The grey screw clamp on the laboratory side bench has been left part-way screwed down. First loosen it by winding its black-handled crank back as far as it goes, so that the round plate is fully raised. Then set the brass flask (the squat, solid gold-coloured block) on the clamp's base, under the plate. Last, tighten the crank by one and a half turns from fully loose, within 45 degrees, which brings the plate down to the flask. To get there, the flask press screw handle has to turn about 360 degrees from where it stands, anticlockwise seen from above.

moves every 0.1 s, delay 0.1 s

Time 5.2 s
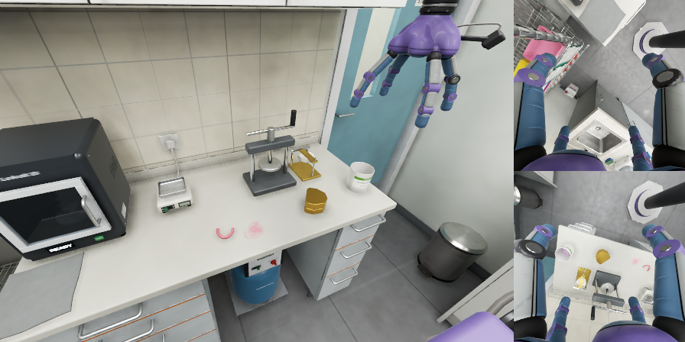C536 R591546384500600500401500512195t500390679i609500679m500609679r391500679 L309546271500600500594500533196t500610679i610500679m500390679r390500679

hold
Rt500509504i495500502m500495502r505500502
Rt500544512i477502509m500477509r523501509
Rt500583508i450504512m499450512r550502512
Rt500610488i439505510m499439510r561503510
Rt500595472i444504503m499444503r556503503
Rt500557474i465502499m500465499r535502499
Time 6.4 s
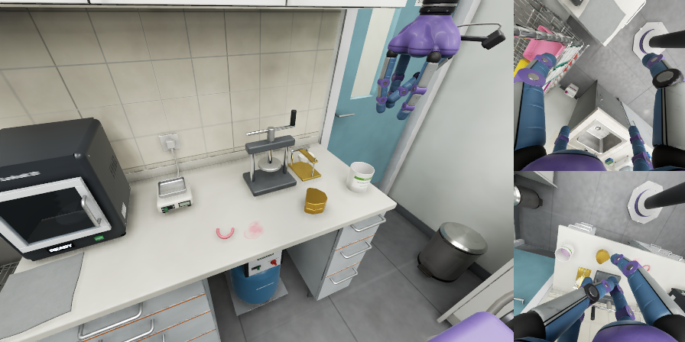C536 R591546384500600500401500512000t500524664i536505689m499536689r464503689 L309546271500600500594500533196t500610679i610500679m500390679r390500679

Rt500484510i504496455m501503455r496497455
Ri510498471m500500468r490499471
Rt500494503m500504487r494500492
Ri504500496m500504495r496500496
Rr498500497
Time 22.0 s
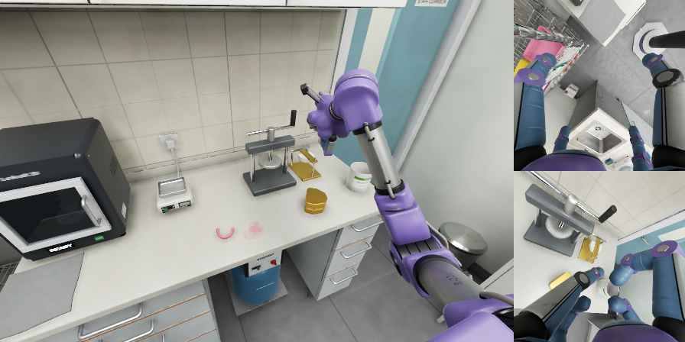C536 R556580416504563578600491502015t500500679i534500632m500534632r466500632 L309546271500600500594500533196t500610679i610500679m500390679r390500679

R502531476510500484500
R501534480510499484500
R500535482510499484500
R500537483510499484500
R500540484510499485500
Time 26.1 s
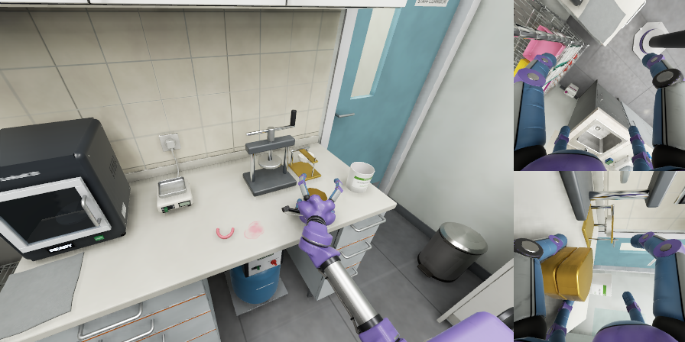C536 R563647413527512595570430489158t500411679i588500679m500588679r412500679 L309546271500600500594500533196t500610679i610500679m500390679r390500679

Rt500502500i500500499m500500499r501500500
Rt500516500i489500500m500489500r512500500
Rt500515500
Rt500510500i488500500m500488500r512500500
Ri488500500m500488500r512500500
Rt500501500i488500500m500488500r512500500
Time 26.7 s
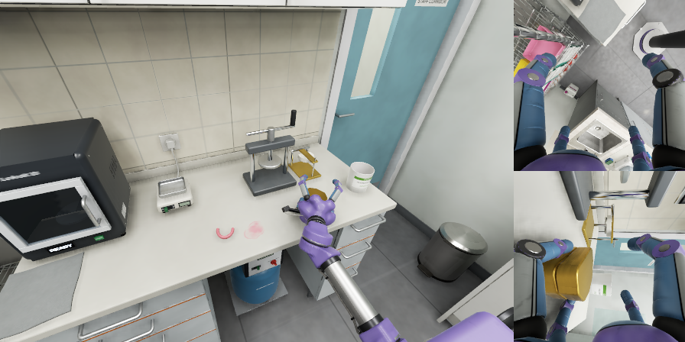C536 R563647412527512595570430489135t500425679i579500679m500579679r422500679 L309546271500600500594500533196t500610679i610500679m500390679r390500679

Rt500503500i488500500m500488500r512500500
Rt500506500i488500500m500488500r499500500
Rt500511500i488500500m500488500r497499500
Rt500511500i488500500m500488500
Rt500498500i488500500m500488500
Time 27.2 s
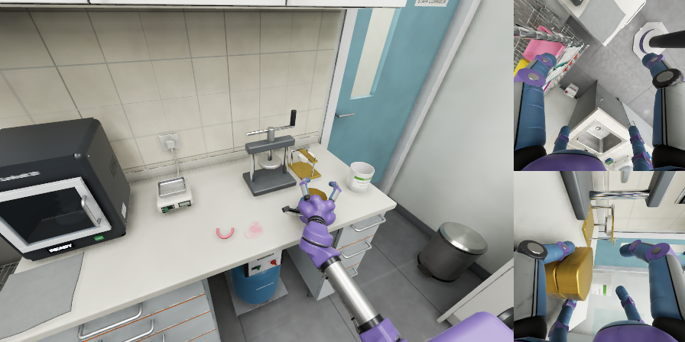C536 R563647412527512595570430489113t500429679i562500679m500562679r428501679 L309546271500600500594500533196t500610679i610500679m500390679r390500679

R500500500i487500500m500488500
Ri488500500m500488500
Rt500509499i494500498m500494498r509499499
Rt500521497i483500493m500483493r525499497
Rt500530494i473500487m500473487r538499492
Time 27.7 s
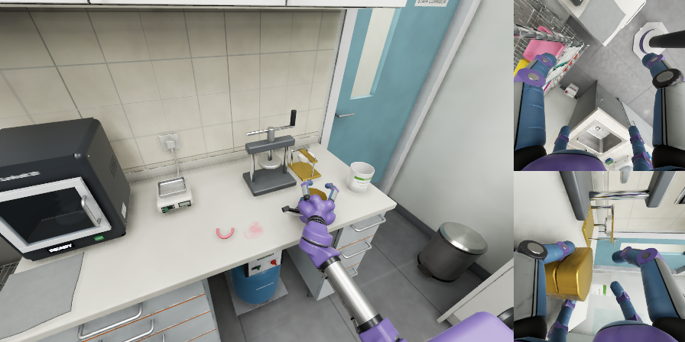C536 R563647412527512595570430489097t500429679i545500679m500545679r427501679 L309546271500600500594500533196t500610679i610500679m500390679r390500679

R500499500t500528493i474500487m500474487r539498491
Rt500530492i479500491m500479491r543494489
Rt500529492i490500497m500490497r541487489
Ri497500501m500497501r537483490
Rr535479490
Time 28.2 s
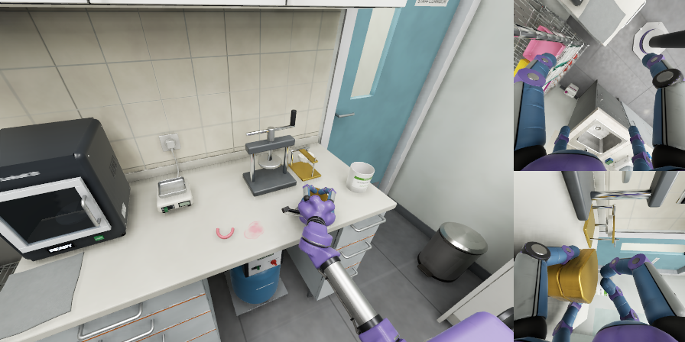C536 R563648412527513595571430489057t500439678i515500665m500515665r437513678 L309546271500600500594500533196t500610679i610500679m500390679r390500679

Ri497500501m500497501
Ri512500507m500512507
hold
Ri513500507m500513507
Ri513500506m500513506
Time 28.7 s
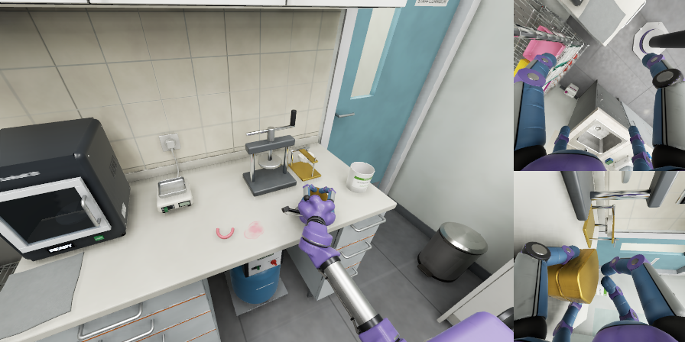C536 R563648412527513595570430489063t500438678i521500671m500522671r437513678 L309546271500600500594500533196t500610679i610500679m500390679r390500679

Ri512500505m500512505
Ri511500503m500511503r536479490
Ri510500502m500510502
hold
hold
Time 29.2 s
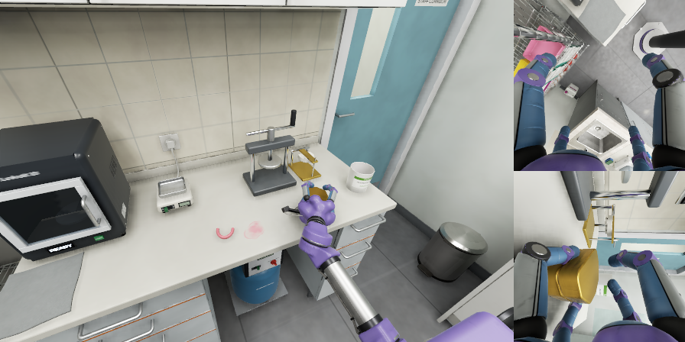C536 R563647413527513595570430489080t500438678i538500678m500538677r437513678 L309546271500600500594500533196t500610679i610500679m500390679r390500679

hold
R500489499
R499480497
R496475493500498500500
R492476490500496501500
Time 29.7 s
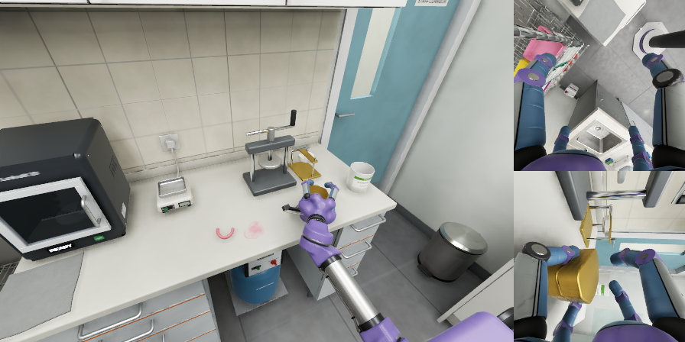C536 R563644412527512595570430489084t500438678i541500678m500542678r437513678 L309546271500600500594500533196t500610679i610500679m500390679r390500679

R485478489500491502500
R479482491499486502500
R476490494499483502500
R476497498499482502500
R476500500498481502500
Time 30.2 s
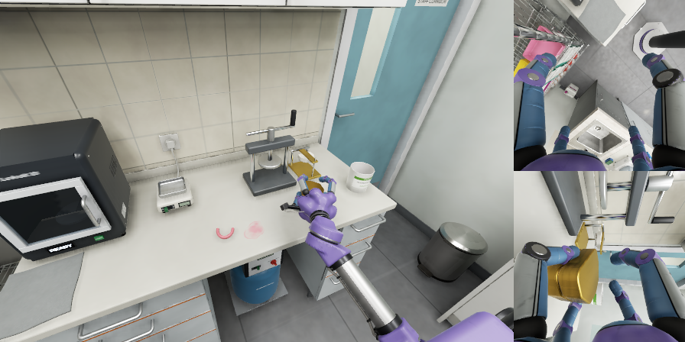C536 R554635408509514599573432503084t500438678i541500678m500542678r437513678 L309546271500600500594500533196t500610679i610500679m500390679r390500679

R476500501498481502500
R475500502498481503500
R475501505498482503500
R476502511499484502500
R477504517499487502500
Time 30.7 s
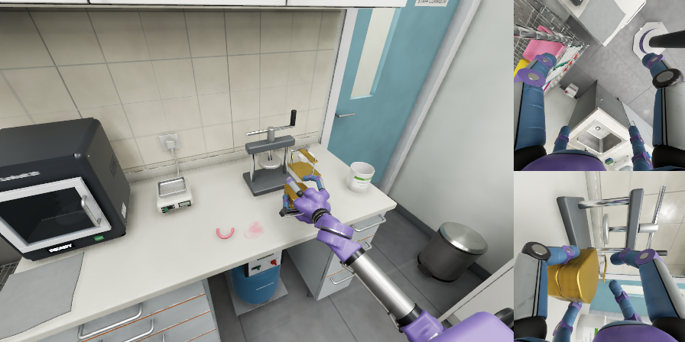C536 R539636409477517596571435529084t500438678i541500678m500542678r437513678 L309546271500600500594500533196t500610679i610500679m500390679r390500679

R482504520499492501500
R489502518
R495501511
hold
R500498500
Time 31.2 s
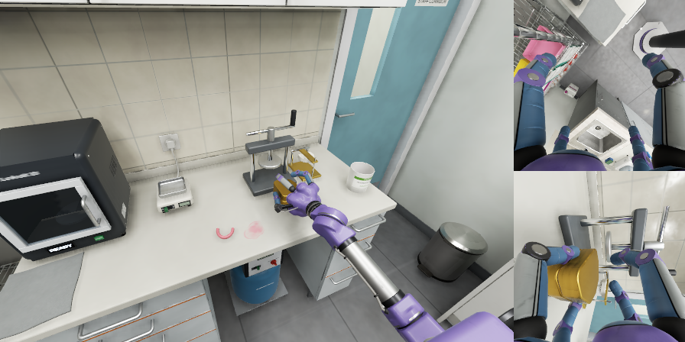C536 R531639417465517592567436538084t500438678i541500678m500542678r437513678 L309546271500600500594500533196t500610679i610500679m500390679r390500679

hold
hold
hold
Ri510500501m500510501
hold
Ri510500500m500510500
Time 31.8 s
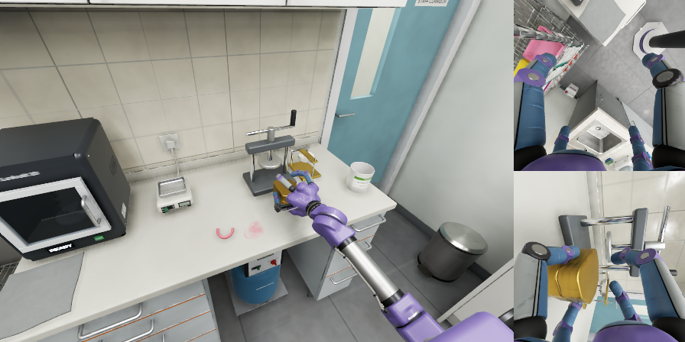C536 R531639417465518592567436538088t500438678i545500679m500546679r437513678 L309546271500600500594500533196t500610679i610500679m500390679r390500679

Ri507500500m500510500
Rm500509500
hold
hold
hold
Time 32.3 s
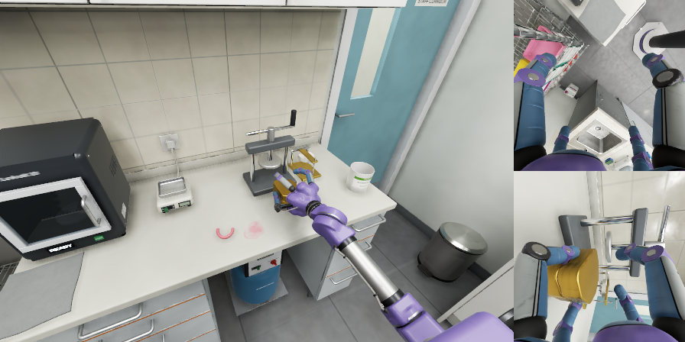C536 R531639417465518592567436538101t500438678i554500679m500559679r437513678 L309546271500600500594500533196t500610679i610500679m500390679r390500679

hold
R496499508499500501500
R491499516498500501500
R488499522
R489498523499500501500
R490498523
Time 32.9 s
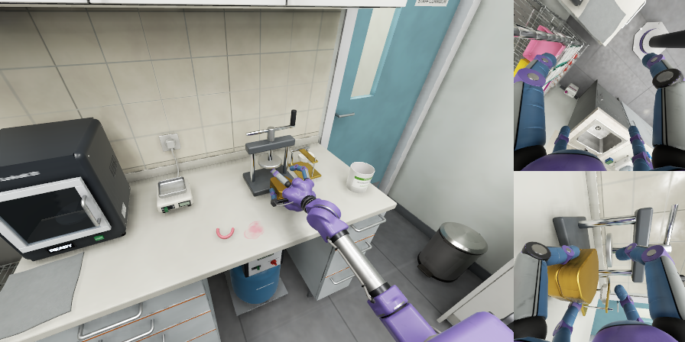C536 R528639425465519592568438539101t500438678i554500679m500559679r437513678 L309546271500600500594500533196t500610679i610500679m500390679r390500679

R490498524
R490498524
R490497524
R490497523
R490498523
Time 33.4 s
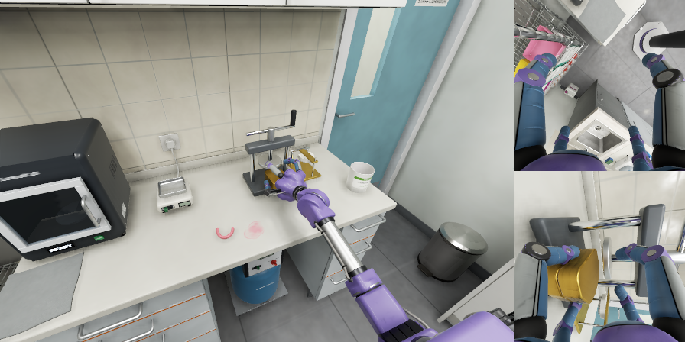C536 R523639438464519592568438539101t500438678i554500679m500559679r437513678 L309546271500600500594500533196t500610679i610500679m500390679r390500679

R490498524
R490498524
R491497523
R492497520500500499500
R494498514501500498500
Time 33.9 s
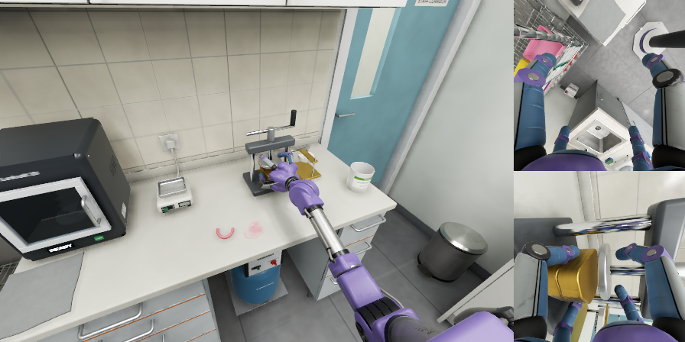C536 R518639451464519592568438539101t500438678i554500679m500559679r437513678 L309546271500600500594500533196t500610679i610500679m500390679r390500679

R496500507502500497500
R497501502502499496500
R498500501502499496500
R498500501502499497500
R498500500502500497500
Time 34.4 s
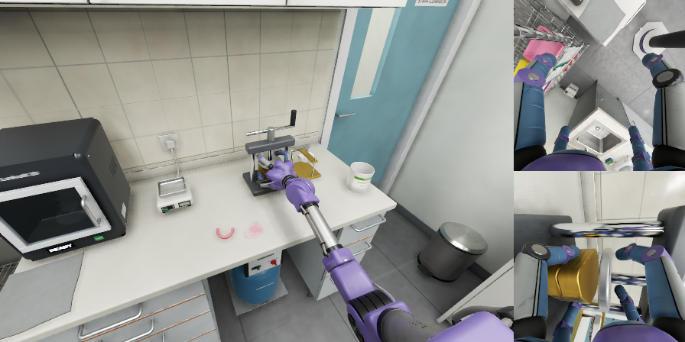C536 R516640454464518592564433538101t500438678i554500679m500559679r437513678 L309546271500600500594500533196t500610679i610500679m500390679r390500679

R499500499502500498500
R500499499
hold
hold
Rt500487500r486500501
Rt500481499
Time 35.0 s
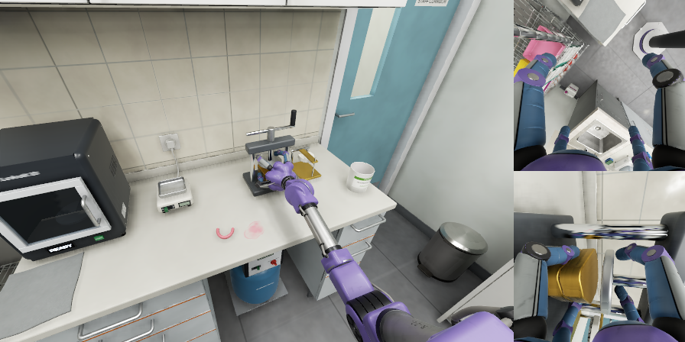C536 R515641454465517592562431537101t500438678i554500679m500559679r437513678 L309546271500600500594500533196t500610679i610500679m500390679r390500679

Rt500479499r485501500
R500505499t500491499r488501499
Rt500505501r498494500
Rt500510501r502490500
Rt500509501r505490500
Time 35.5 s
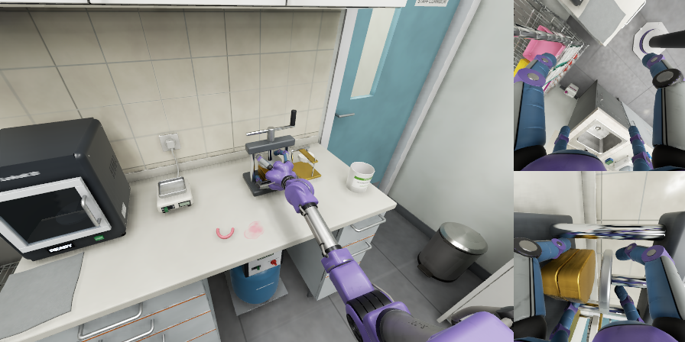C536 R515640454465517592562431536118t500421677i554500679m500559679r421512678 L309546271500600500594500533196t500610679i610500679m500390679r390500679

Rr503493500
Rr503495501
Rr504492501
Rr505490501
Rr506490500
R499501499r507490500
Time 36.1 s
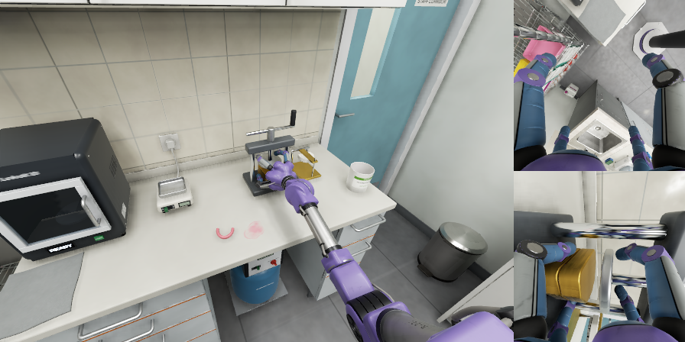C536 R515641454465517592562430536110t500430678i554500679m500559679r424501679 L309546271500600500594500533196t500610679i610500679m500390679r390500679

R501499493r507491499
R504498487r508492499
R507497480t500501501r507495499 L500500500
R509498475r506501499
R511499469r502507499
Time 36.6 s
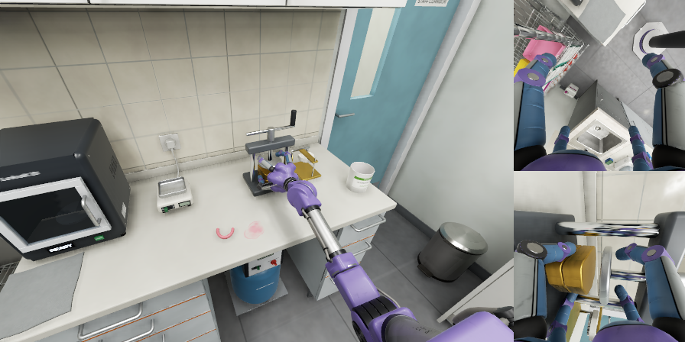C536 R517640449465517592562430536110t500430679i554500679m500559679r428495679 L309546271500600500594500533196t500610679i610500679m500390679r390500679

R514499465r496510500
R515496463r494505500
R515492463499500501500r495500501
R514482464496501503500
R514471467494502505500r499498500
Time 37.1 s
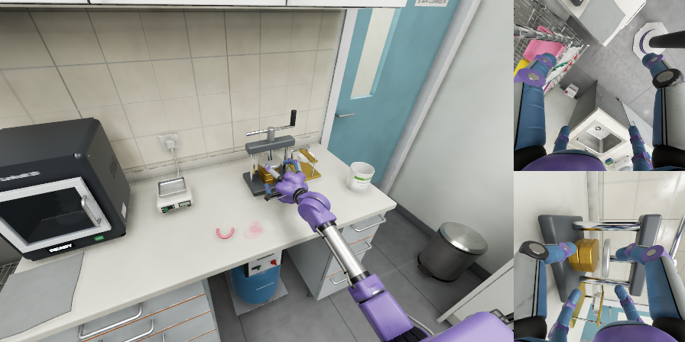C536 R524638431465517592562431537109t500431679i554500679m500559679r427502678 L309546271500600500594500533196t500610679i610500679m500390679r390500679

R514459472492504507500t500499500
R515454478489505508500
R515452488487506510500
R515453497487506511500
R515455502486506511500
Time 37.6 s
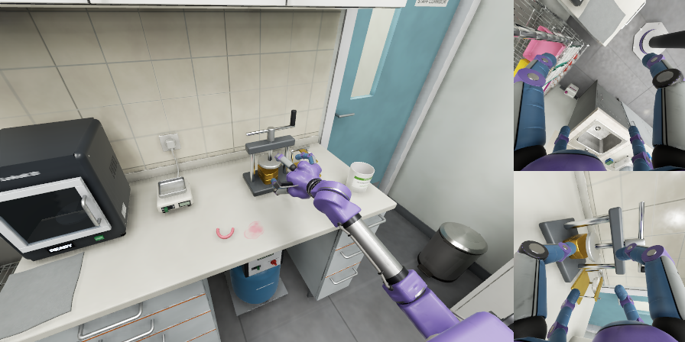C536 R532618418469528591574447542110t500430679i554500679m500559679r426500679 L309546271500600500594500533196t500610679i610500679m500390679r390500679

R515456503486506511500
R515457503486507511500
R515458505486507511500
R513459510486506511500
R511462516486506511500
